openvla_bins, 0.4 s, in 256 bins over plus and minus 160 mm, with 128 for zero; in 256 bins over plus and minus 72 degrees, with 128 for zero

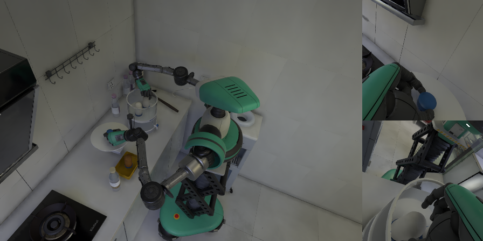R -248 -175 1651, -10 69 72, 71 56 -43, 39, tips 15 10 124, 15 83 125, 7 44 74, -10 40 66, -22 39 60. L -392 65 1287, -51 -14 85, 83 -34 44, 18, tips 14 -24 124, 15 -69 125, 6 -45 63, -10 -43 56, -22 -42 50. Base. Camera 1366, 11 -68 -73

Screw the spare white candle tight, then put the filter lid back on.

126 140 140 129 115 114 103 128 128 128 128 128 128 128 128 128 128 128 128 128 128 128 128 128 128 128 128 128 6 128 128 128 128 128 128 128 128 128 128 128 128 128 128 128 128 128 128
